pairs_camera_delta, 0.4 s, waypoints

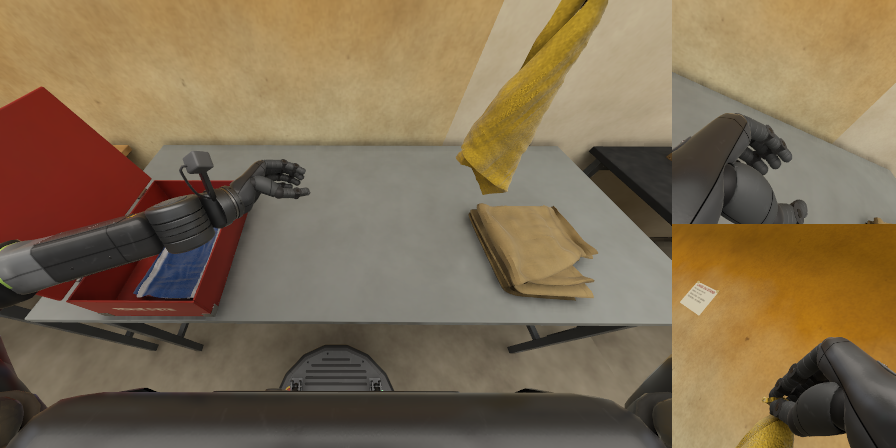R 310 -294 257, -58 -12 81, -40 -82 -41, 0, tips 16 43 124, 22 55 127, 2 53 126, -13 47 122, -28 49 109. L -74 -88 466, 91 2 42, 25 77 -58, 42, tips 15 -18 125, 21 -75 126, 4 -75 125, -13 -76 122, -28 -78 109. Base. Head 0 52. Camera 600, 0 -60 -80

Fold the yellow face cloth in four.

R: position x=-14 y=-5 z=+3 thumb thumb_x=+5 thumb_y=+39 thumb_z=-24 index index_x=-3 index_y=-28 index_z=-13 middle middle_x=+2 middle_y=-11 middle_z=-6 ring ring_x=+0 ring_y=+0 ring_z=+0 little little_x=+0 little_y=+0 little_z=+0 | L: grip=+1 thumb thumb_x=+0 thumb_y=+0 thumb_z=+0 index index_x=+0 index_y=+0 index_z=+0 middle middle_x=+0 middle_y=+0 middle_z=+0 ring ring_x=+0 ring_y=+0 ring_z=+0 little little_x=+0 little_y=+0 little_z=+0 | base forward=+0 left=+0 turn_left=+0.0 | head pan=+0.0 tilt=-0.1
